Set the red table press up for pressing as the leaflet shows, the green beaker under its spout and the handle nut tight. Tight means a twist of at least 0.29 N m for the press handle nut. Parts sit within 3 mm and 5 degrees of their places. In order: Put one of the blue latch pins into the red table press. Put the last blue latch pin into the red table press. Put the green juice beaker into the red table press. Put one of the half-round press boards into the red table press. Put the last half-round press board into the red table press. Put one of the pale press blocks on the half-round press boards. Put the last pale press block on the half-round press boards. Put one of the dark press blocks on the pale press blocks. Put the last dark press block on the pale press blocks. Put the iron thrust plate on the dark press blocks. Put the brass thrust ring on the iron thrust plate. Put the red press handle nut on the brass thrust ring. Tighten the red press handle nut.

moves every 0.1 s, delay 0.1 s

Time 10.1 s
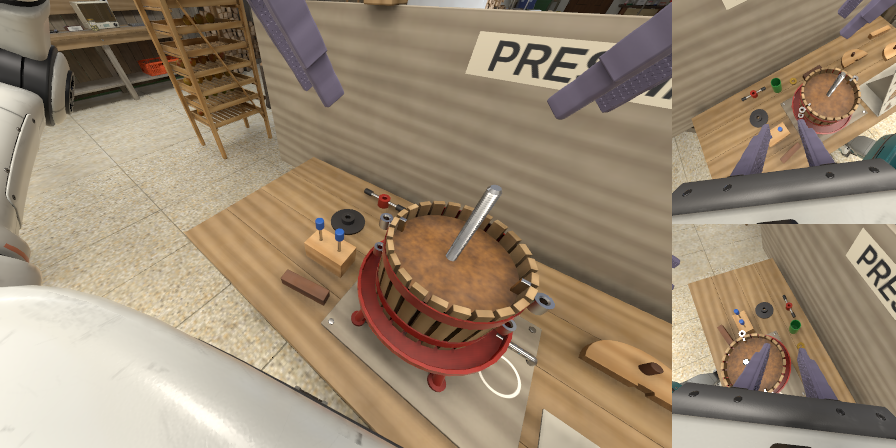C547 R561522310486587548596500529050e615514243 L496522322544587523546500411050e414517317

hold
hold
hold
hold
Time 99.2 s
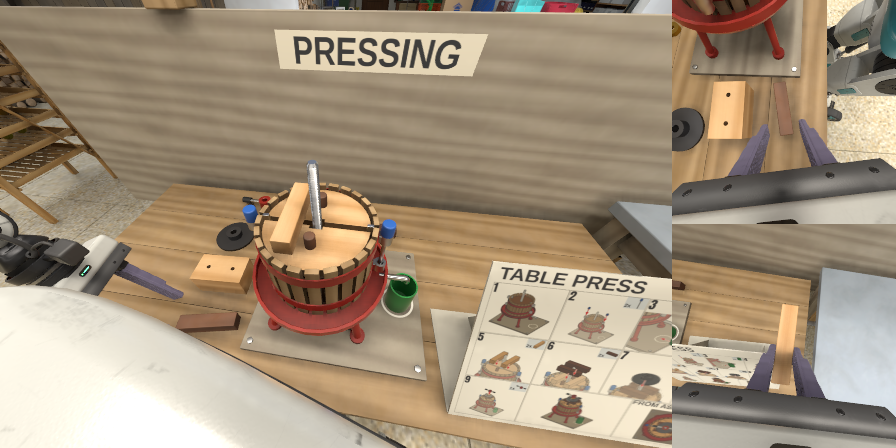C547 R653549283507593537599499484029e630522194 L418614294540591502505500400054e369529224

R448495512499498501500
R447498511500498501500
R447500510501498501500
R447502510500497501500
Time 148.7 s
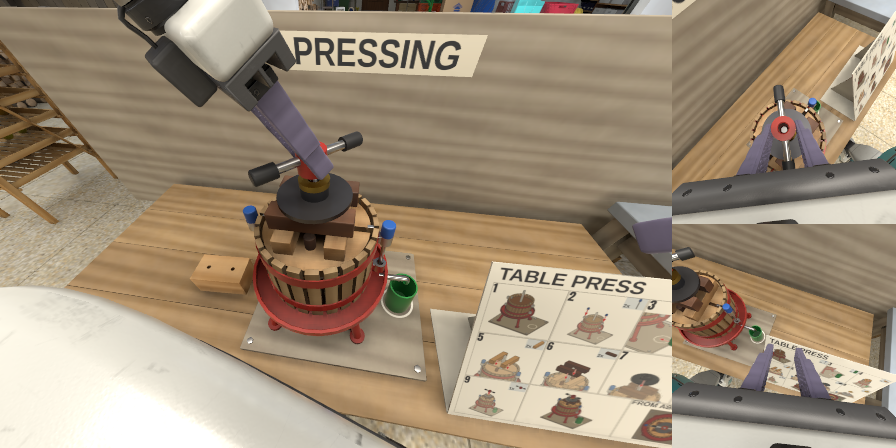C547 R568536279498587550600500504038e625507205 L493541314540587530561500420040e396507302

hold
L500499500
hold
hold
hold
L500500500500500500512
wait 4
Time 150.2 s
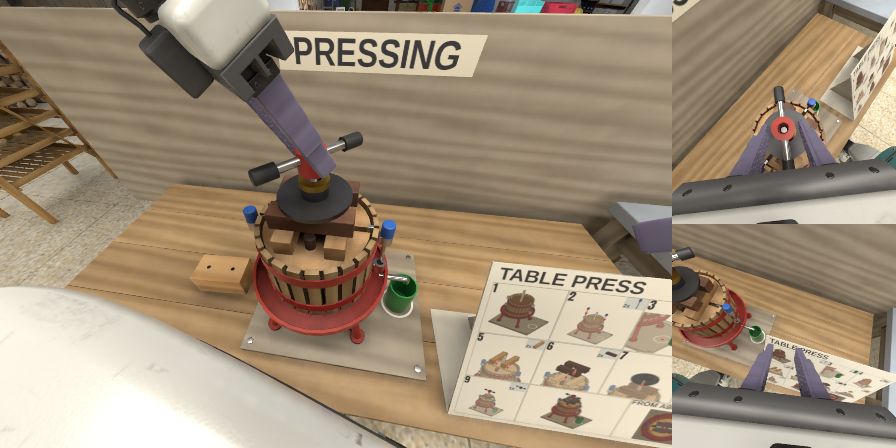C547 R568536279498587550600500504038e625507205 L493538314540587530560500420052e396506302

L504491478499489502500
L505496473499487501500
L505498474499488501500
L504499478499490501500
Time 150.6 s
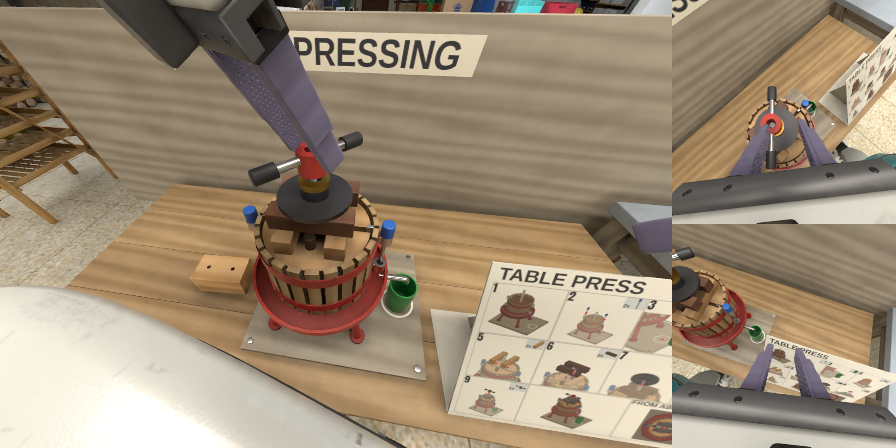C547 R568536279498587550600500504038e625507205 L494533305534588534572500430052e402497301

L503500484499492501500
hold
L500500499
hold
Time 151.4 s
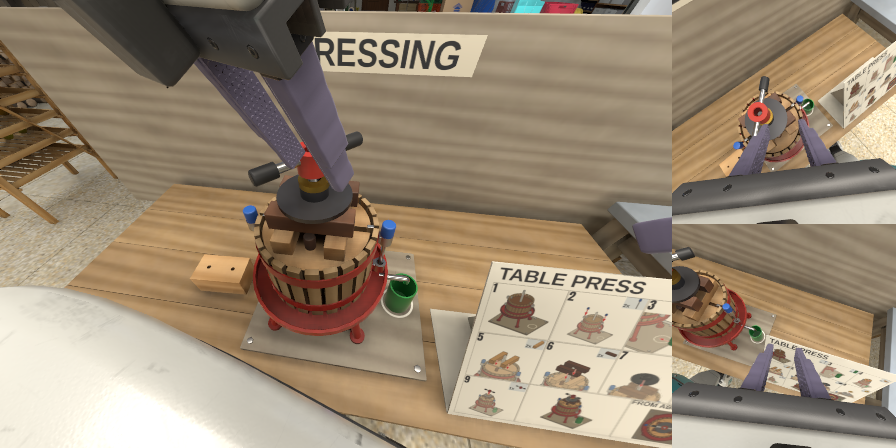C547 R568536279498587550600500504038e625507205 L496533298529588537579500439052e408490299

L496518500e493506501
L489515500500500500460
L480509502500500500475
L472504509
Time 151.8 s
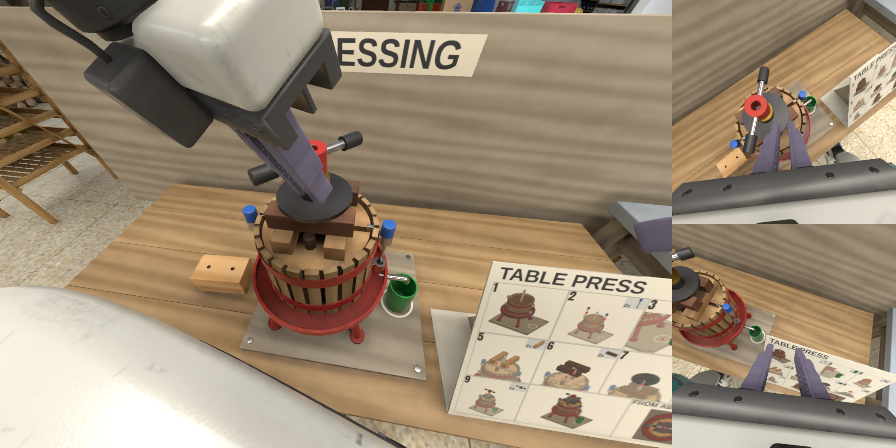C547 R568536279498587550600500504038e625507205 L493541298528588537580500440012e405492299

L466501521
L467500534
L477500544
L494501548
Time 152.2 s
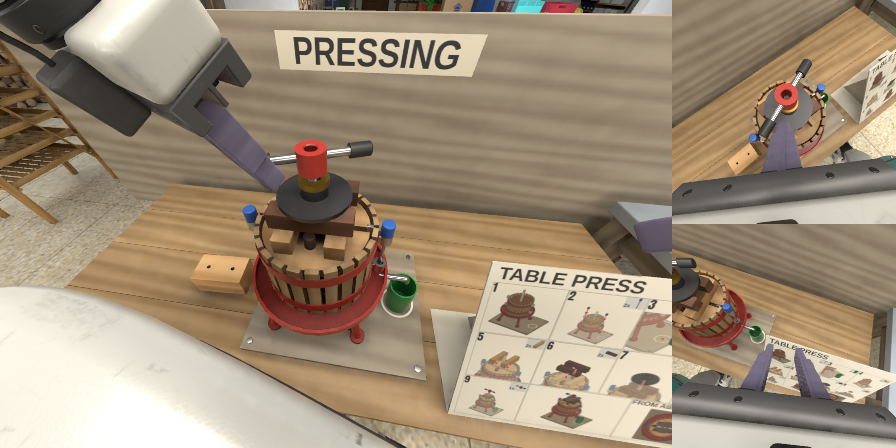C547 R568536279498587550600500504038e625507205 L480541307529588537580499439000e391506297

L512500548e509500510
L528500541e522487515
L541499529501500500500
L548500513
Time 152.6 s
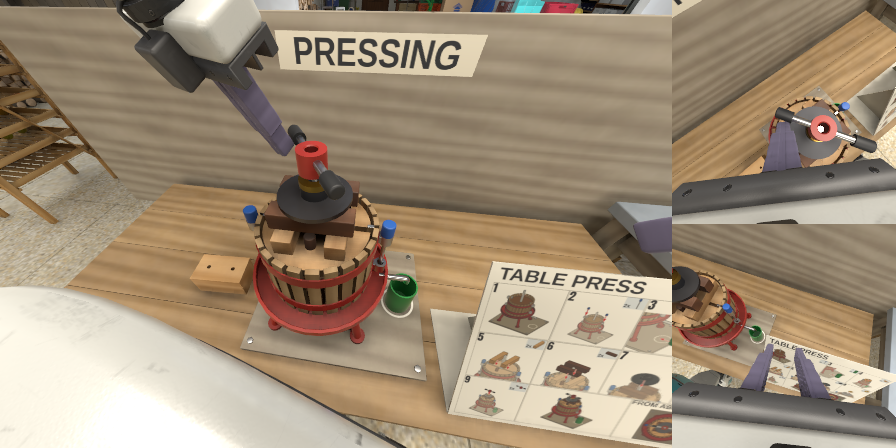C547 R568536279499587550600500504038e625507205 L484542327528589536580500439000e394508301

L549500495
L544500479
L535499464
L521500455e522478495
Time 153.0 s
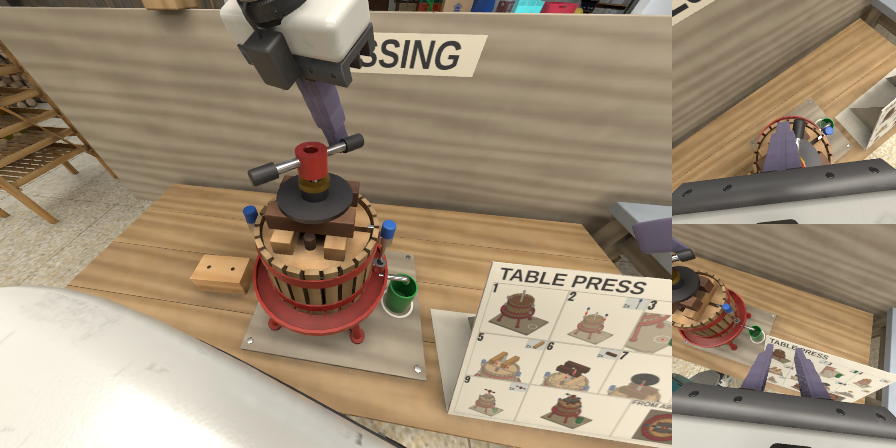C547 R568536279499587550600499504038e625507205 L504542326528589537580500439000e412499308

L503500451
L486500453
L470501461
L458501474
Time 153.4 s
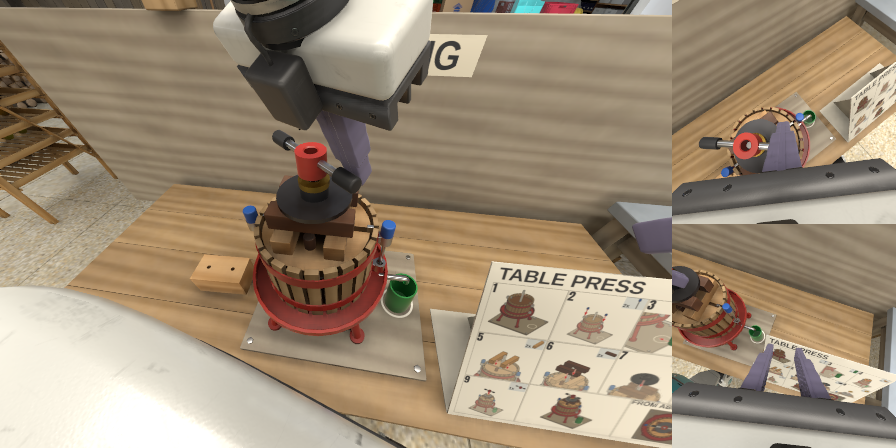C547 R568536279498587550600500504038e625507205 L507542306528588538580500439000e417491305

L451501490
L451501507e451530486
L457501523
L467501536
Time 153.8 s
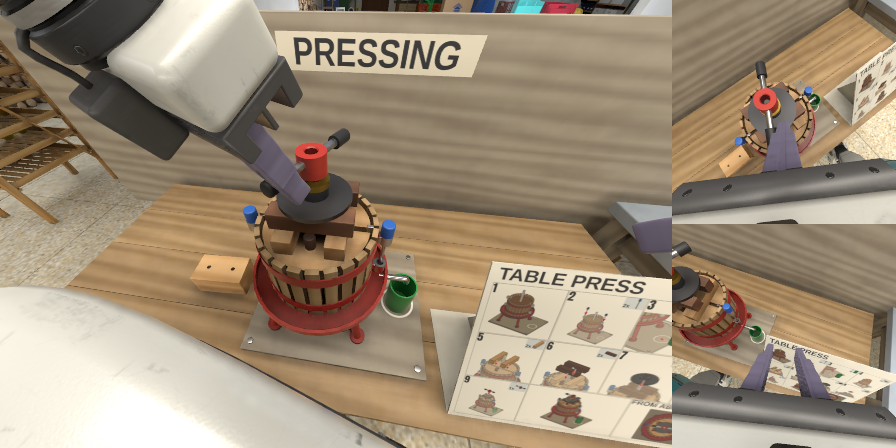C547 R568536279498587550600500504038e625507205 L487542301529588538579500439000e398499300

L482501546
L498500550
L516500546
L531500538e526488518
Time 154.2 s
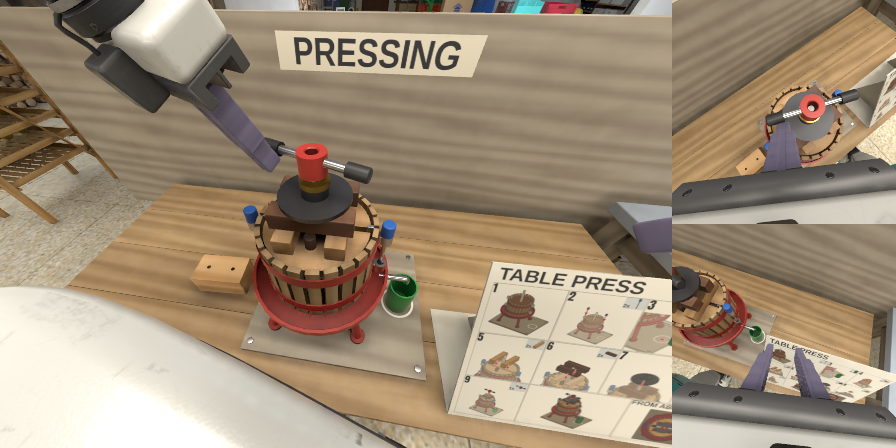C547 R568536279498587550600500504038e625507205 L479543319529589536579499439000e390511299

L543500525e535480519
L549499509e541477518
L550499491e542477514
L543500475
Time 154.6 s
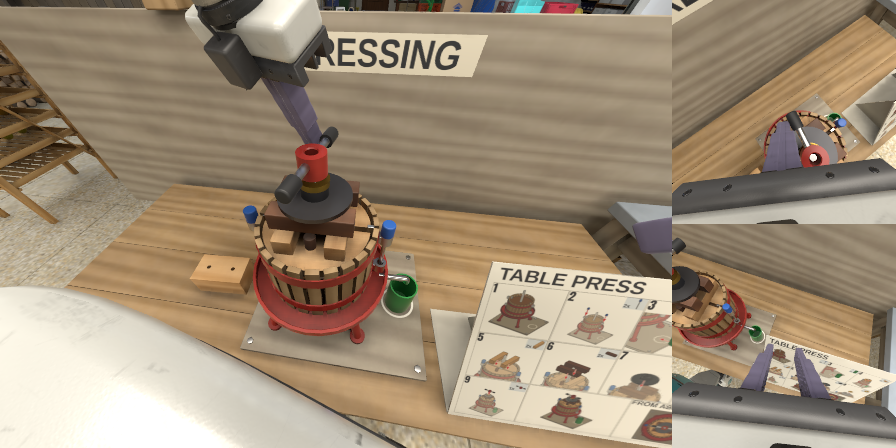C547 R568536279499587550600499504038e625507205 L495543330528589536579500439000e404504307

L531500461
L517500453
L499500451
L482501455
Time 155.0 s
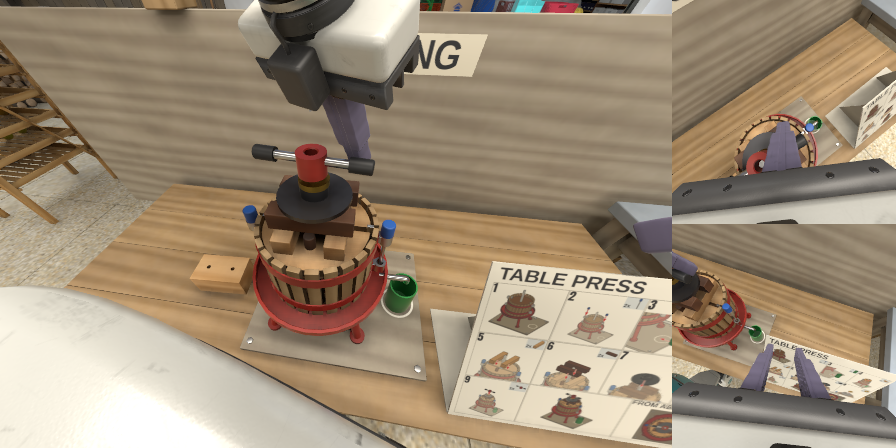C547 R568536279499587550600500504038e625507205 L509543315528588537580500440000e418495309

L466501464e474497486
L456501477
L451500494
L452501511
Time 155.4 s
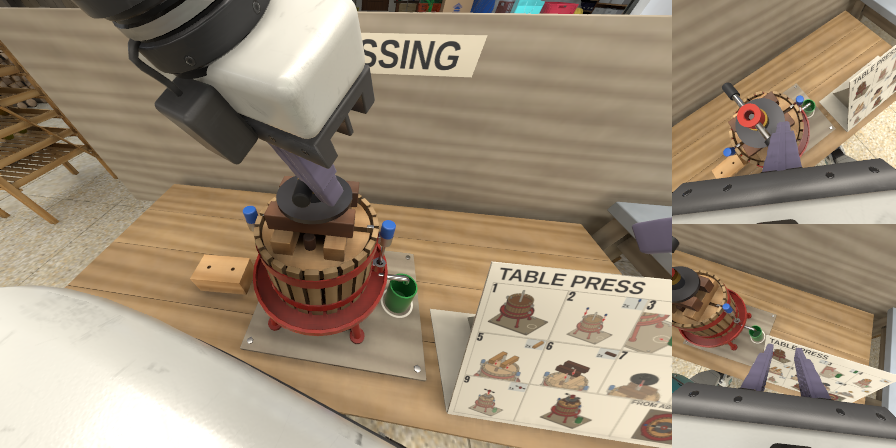C547 R568536279498587550600500504038e625507205 L496543299529588538580500439000e408494303

L459501527
L470501539
L486500548
L503500549e502508506
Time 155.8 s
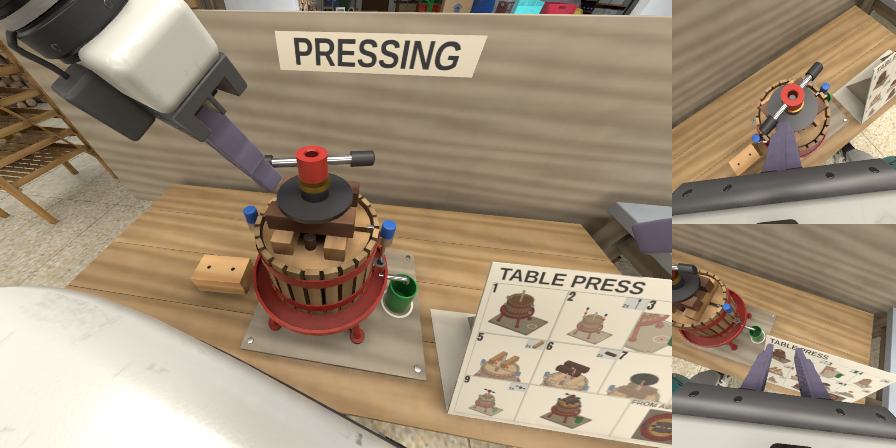C547 R568536279498587550600500504038e625507205 L479543309529588537579499439000e391510299

L520500545e517494513
L535500535e529486519
L545500521
L549500505
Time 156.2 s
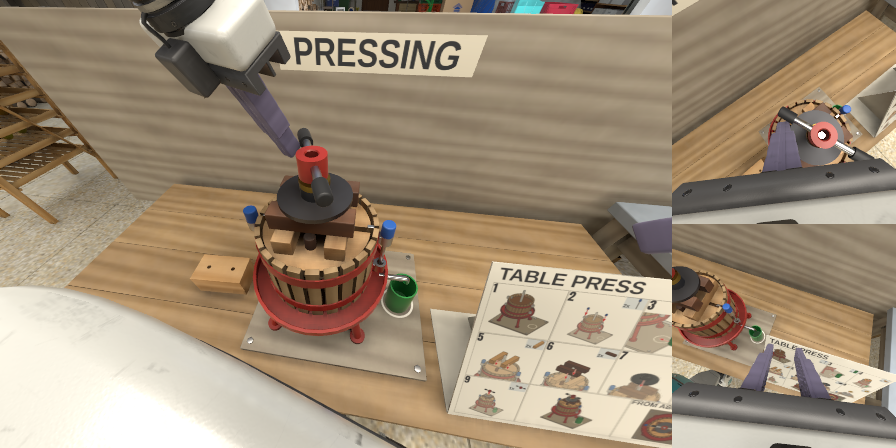C547 R568536279499587550600500504038e625507205 L486544328528589536579500439000e397509304

L548500487
L541500471
L528500459e528478500
L514500456
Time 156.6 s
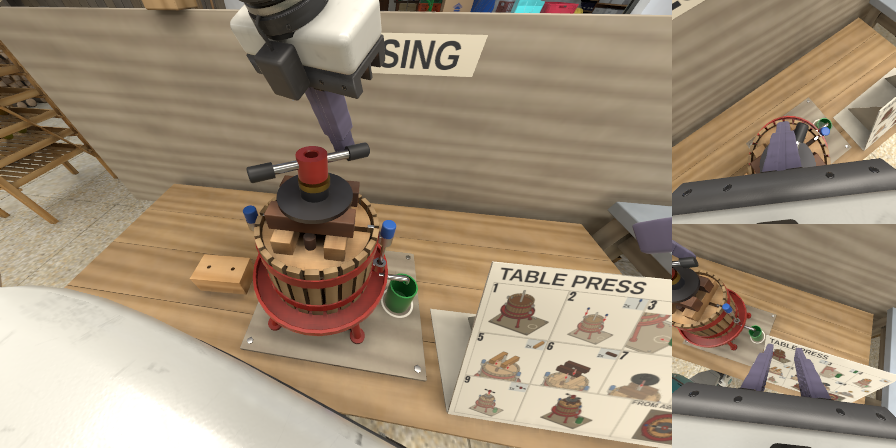C547 R568536279499587550600500504038e625507205 L506544324528589537580500439000e415501311

L503500464
L497500477
L497501490
hold
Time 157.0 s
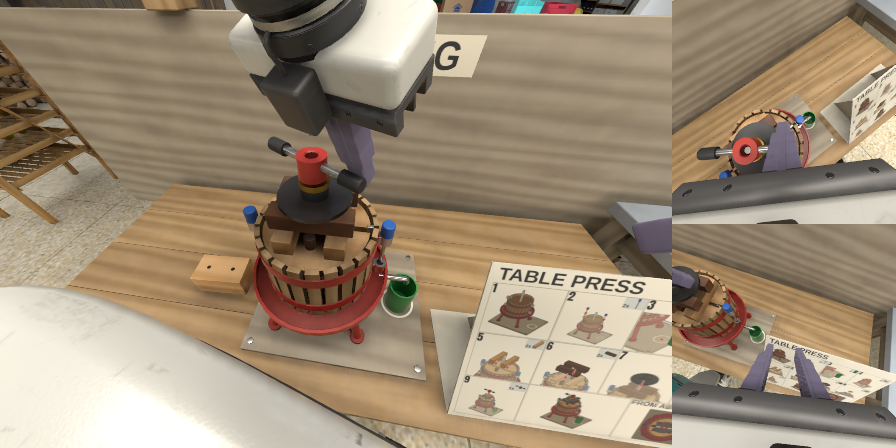C547 R568536279498587550600500504038e625507205 L509544309528588537580500439000e420494309

hold
L493500490
L485500480
L471500477
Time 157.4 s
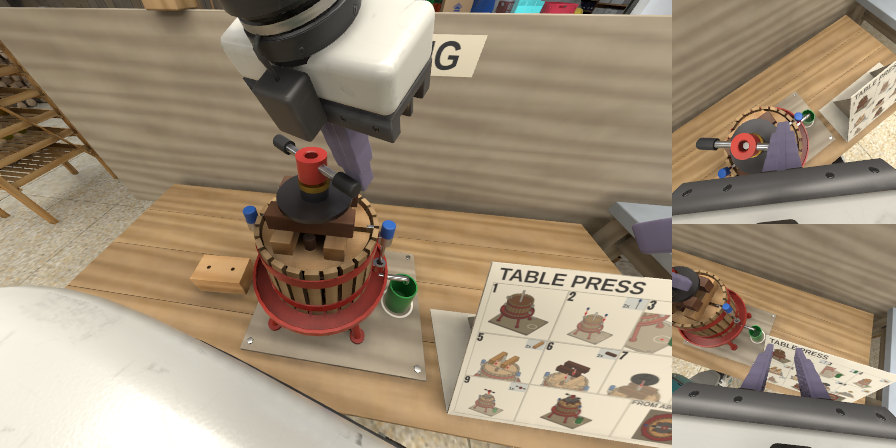C547 R568536279498587550600500504038e625507205 L508544306528588537580500439000e419494308

L460500480
L453500492e454517485
L453500507
L459501523
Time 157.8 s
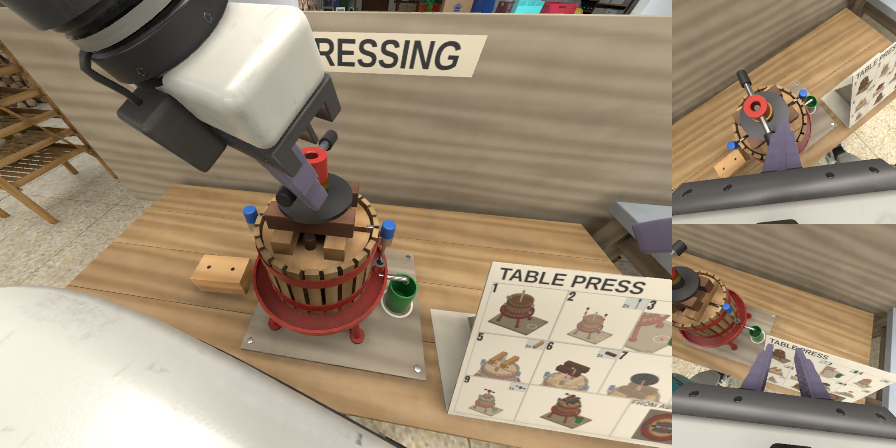C547 R568536279498587550600500504038e625507205 L492544299529588537579500439000e405498304

L468501536
L482501544
L497500548
L514500545
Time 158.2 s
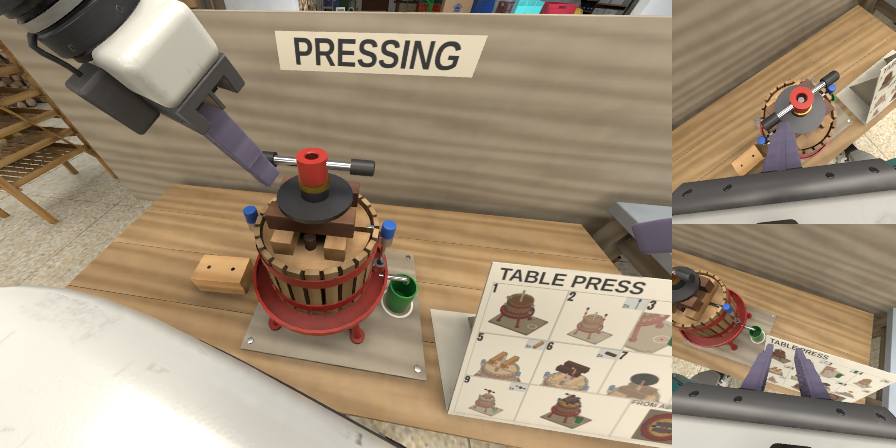C547 R568536279498587550600500504038e625507205 L478544313529588537579499439000e390513300

L529500539e523490517
L541500526e533483519
L547500512e539481519
L548500495
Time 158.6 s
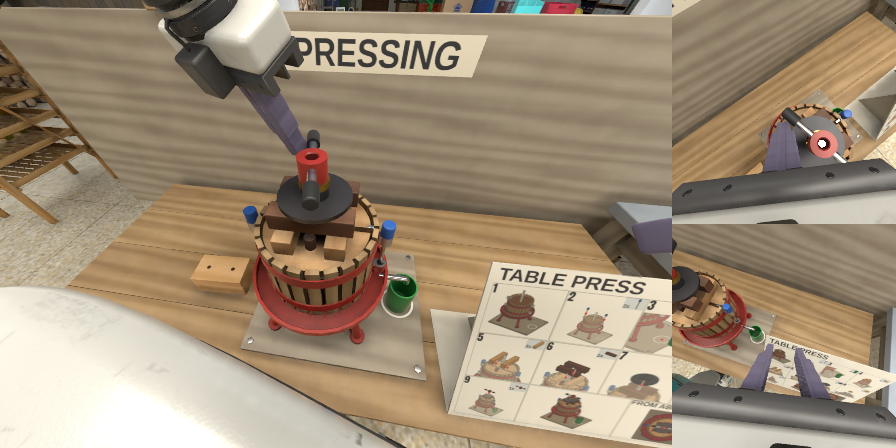C547 R568536279499587550600500504038e625507205 L489544330528589536579500439000e399510307

L544500480
L534500465
L521500456
L504500453
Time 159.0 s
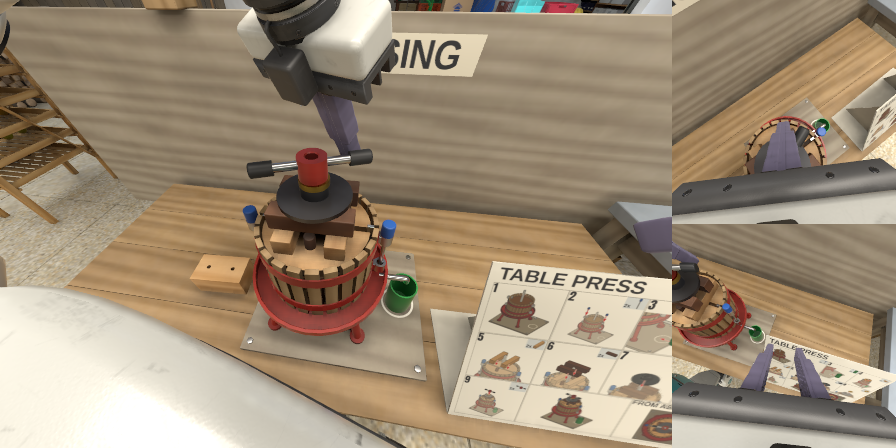C547 R568536279499587550600500504038e625507205 L507544322528589537580500439000e417501312

L491500455e499485490
L484501465
L484501479
L490500491
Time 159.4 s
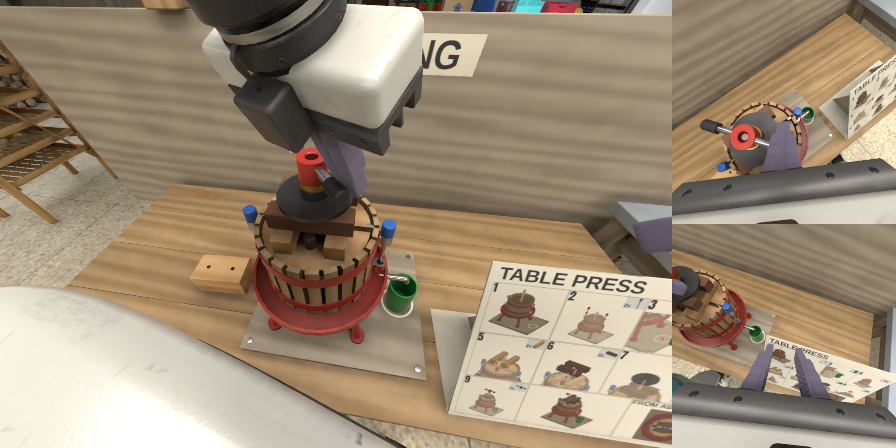C547 R568536279498587550600500504038e625507205 L506544304529588538580500439000e418495309

hold
L500500500
hold
hold
L498500499
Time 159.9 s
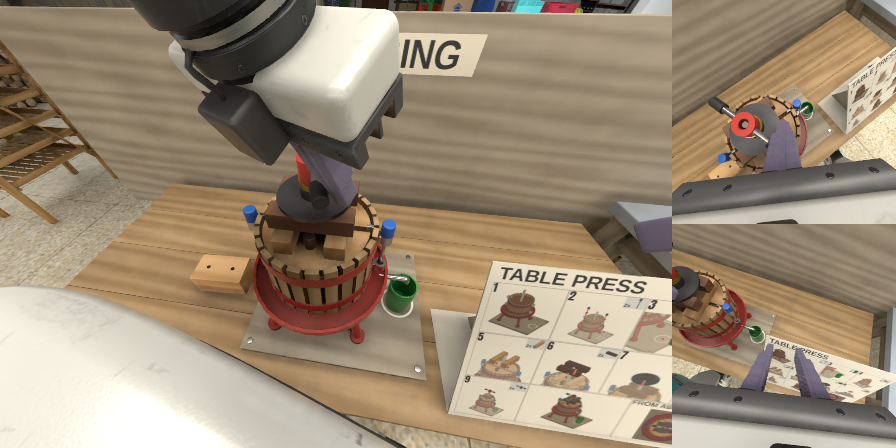C547 R568536279498587550600500504038e625507205 L503544301528588537579500439000e417495308

L496500497
L495500497
L495500497
L496500497
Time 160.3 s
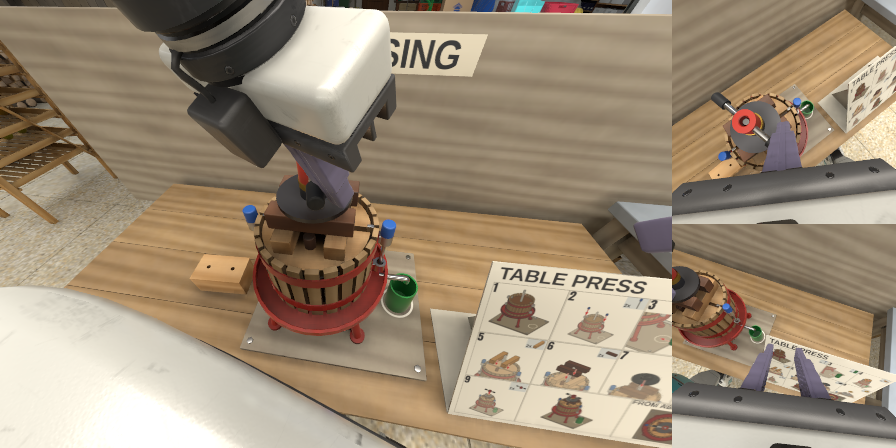C547 R568536279498587550600500504038e625507205 L502544300528588537580500439000e415495308

L495500498
L495500498
L495500498
L495500498
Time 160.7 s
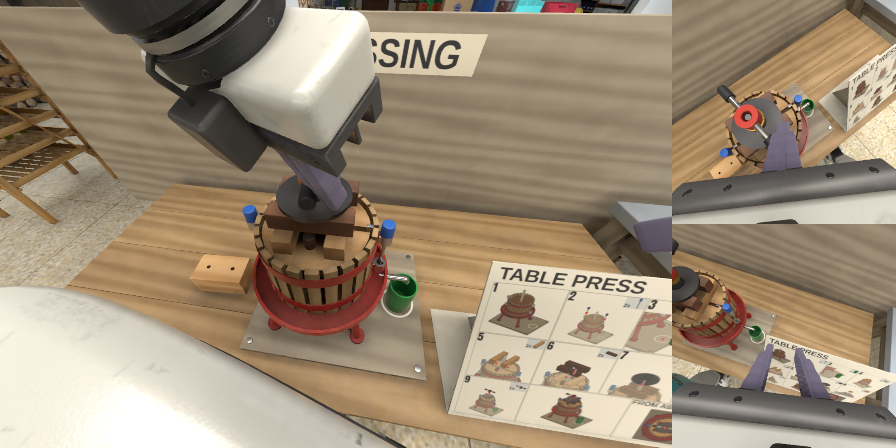C547 R568536279498587550600500504038e625507205 L500544299529588537579500439000e414495307

L494500498
L494500497
L494500497
L494500498
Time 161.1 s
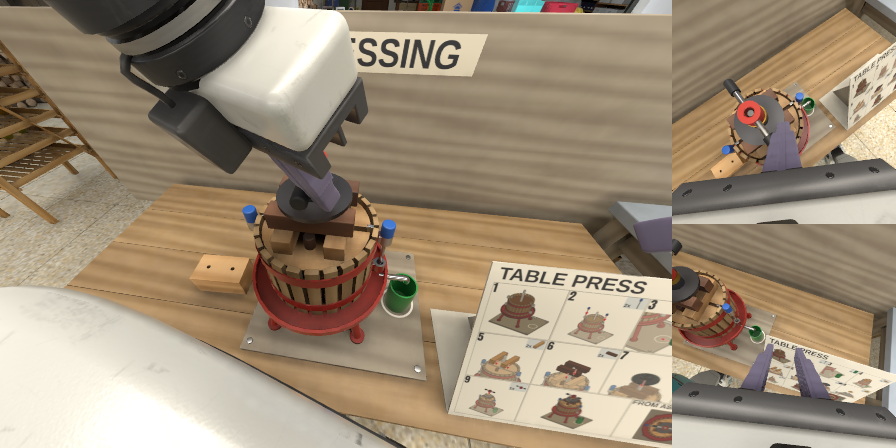C547 R568536279498587550600500504038e625507205 L498544299529588537579500439000e412496306

L493500499
L493500498
L492500498
L492500498
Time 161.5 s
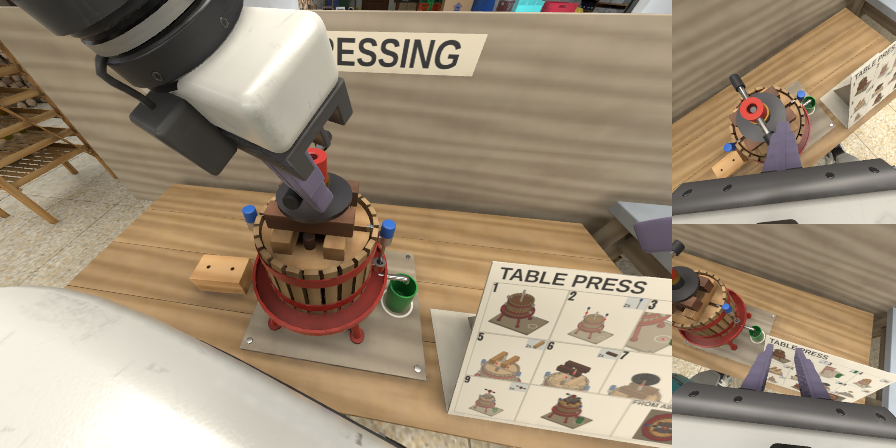C547 R568536279498587550600500504038e625507205 L496544298529588537579500439000e410497306

L491500498
L490500498
L490501498
L489501498
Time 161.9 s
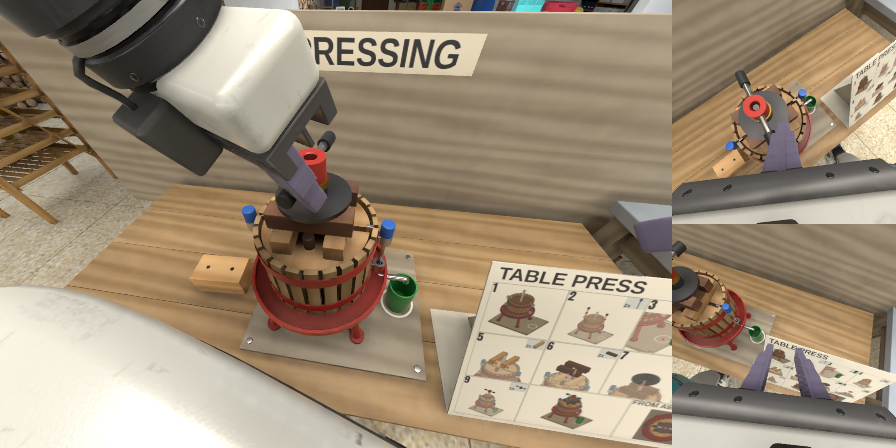C547 R568536279498587550600500504038e625507205 L494544298530588537579499439000e407498305

L488501498
L487501498
L500500499500500500500
hold
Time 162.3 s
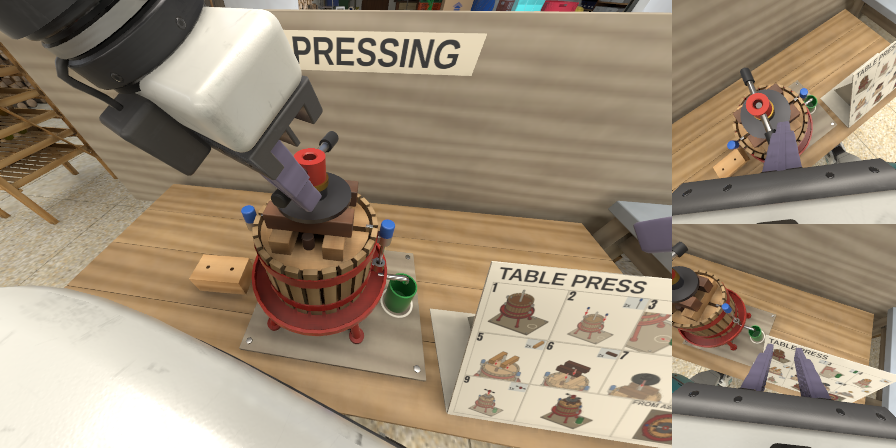C547 R568536279498587550600500504038e625507205 L492544299530588537579499439000e404500305

hold
hold
hold
hold
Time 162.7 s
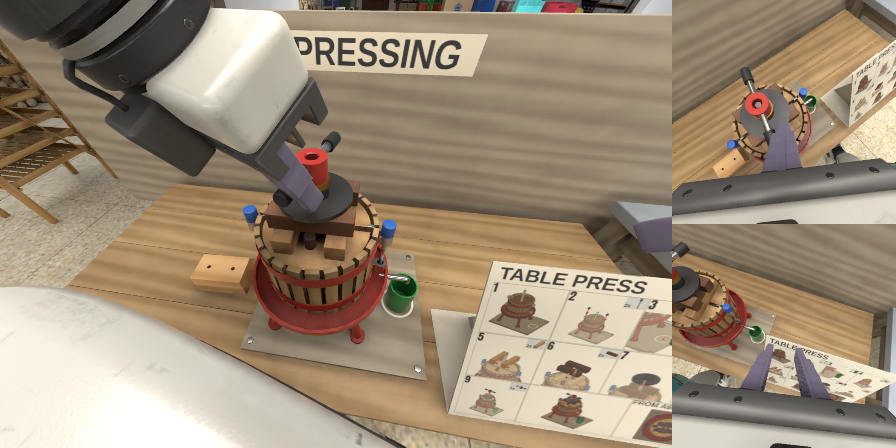C547 R568536279498587550600500504038e625507205 L493544299530588537579499439000e406499305

L507495500
L513489500
L511477500
L507467502
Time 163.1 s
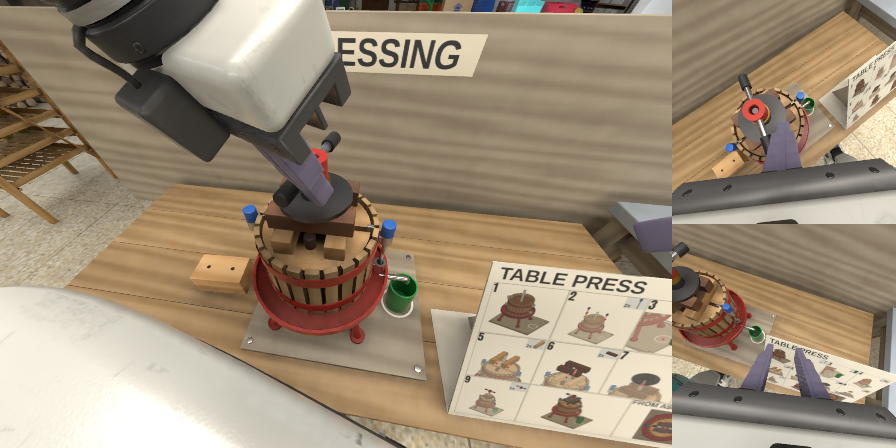C547 R568536279498587550600500504038e625507205 L497541299530588537579499439000e410497306

L516467509501501500500
L527474514501502501500
L522486511
hold
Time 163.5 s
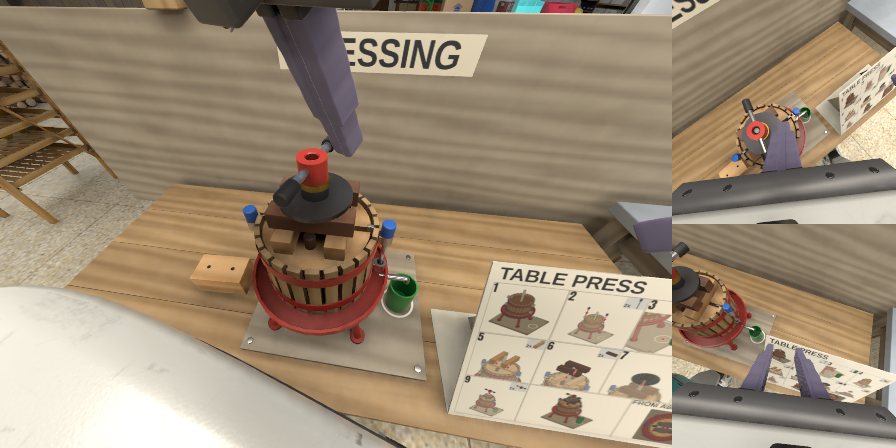C547 R568536279499587550600500504038e625507205 L505528302530588537578500437000e417491306

L500499501501500499500
L499500500
L503499501501501499540
L520495510501503500540e513496501
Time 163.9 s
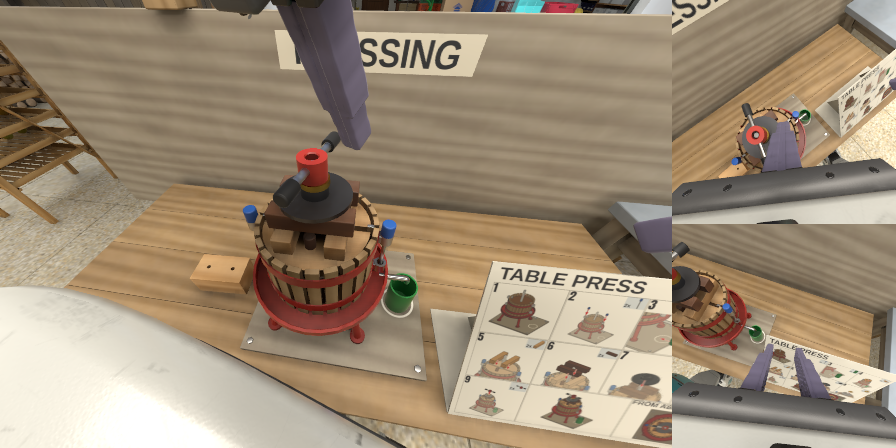C547 R568536279498587550600500504038e625507205 L506527303530588538578500437000e419491306

L538491519500504500540e528494504
L546491523500505500540e534496507
L547493524501506499540
L546494525501506498537
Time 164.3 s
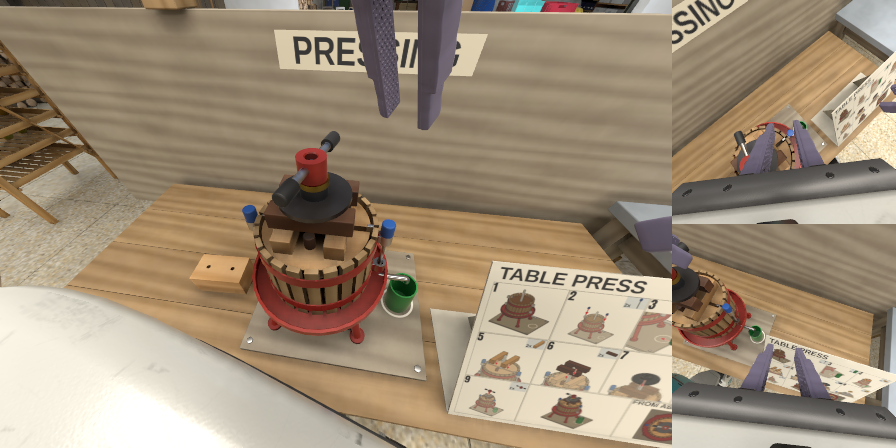C547 R568536279499587550600500504038e625507205 L521524311532588536574500432044e429489308

L544493525501506499500
L537493522501505499500
L527495516501504499500
L514497509
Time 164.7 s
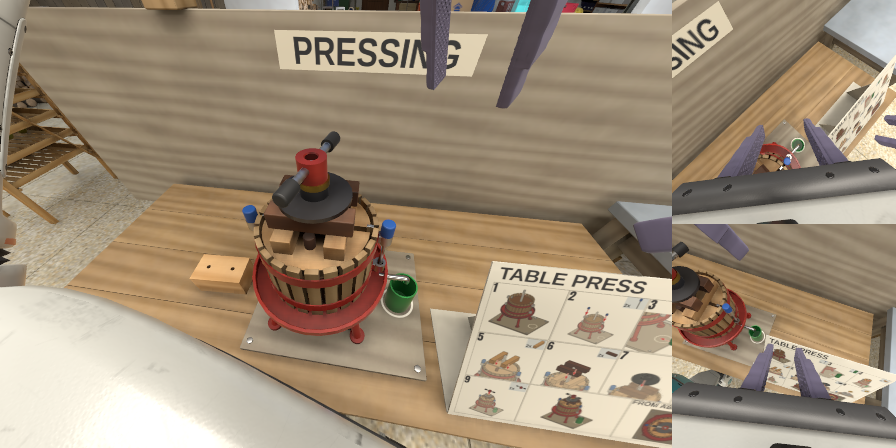C547 R568536279499587550600500504038e625507205 L539521321536587533568500427070e444490310

hold
hold
hold
hold
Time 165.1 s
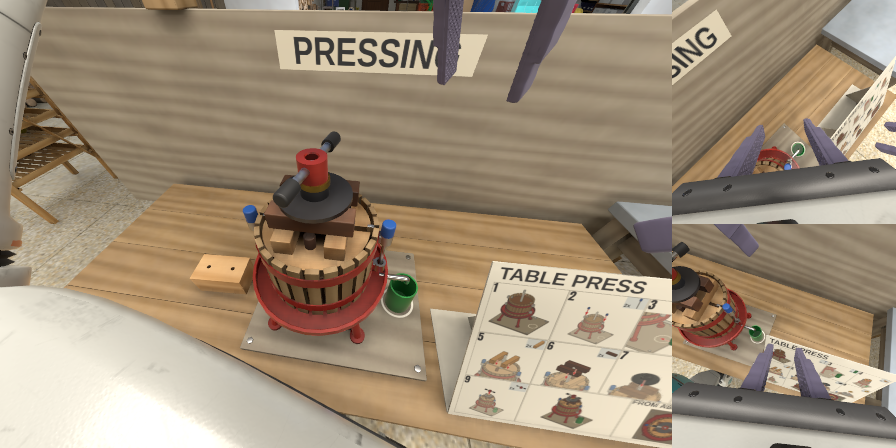C547 R568536279498587550600500504038e625507205 L541521323537587533567500426070e447490310

hold
hold
hold
hold
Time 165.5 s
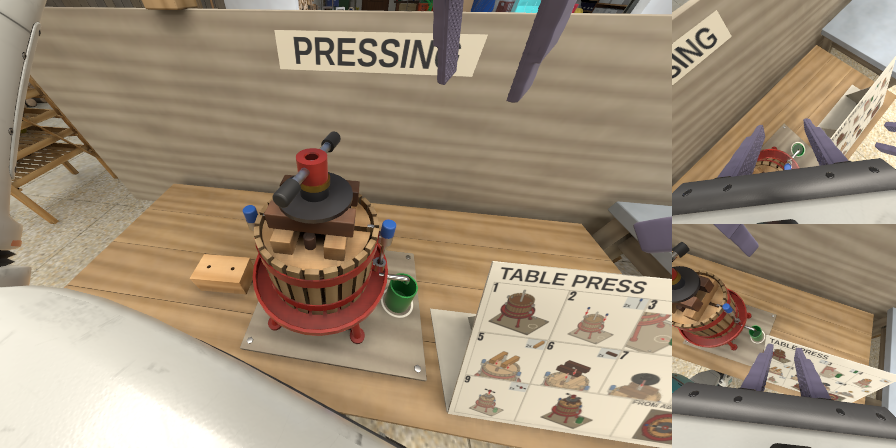C547 R568536279498587550600500504038e625507205 L541521322537587534567500426070e447490310

hold
hold
hold
hold
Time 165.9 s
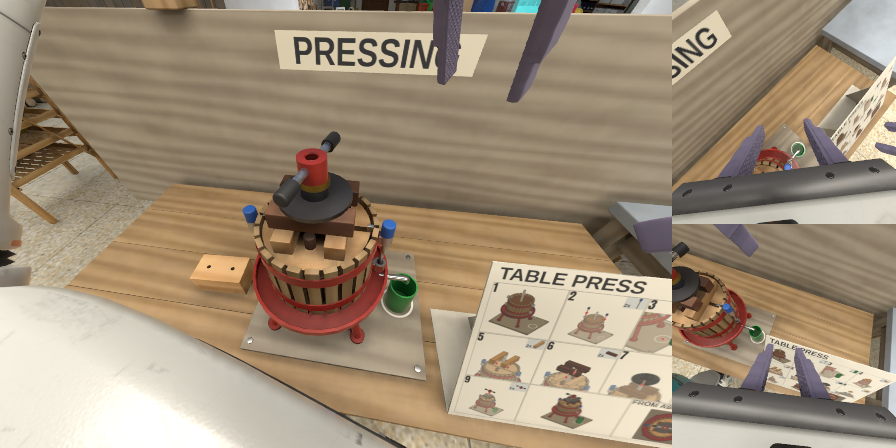C547 R568536279498587550600500504038e625507205 L541521322537587534567500426070e447490310

done
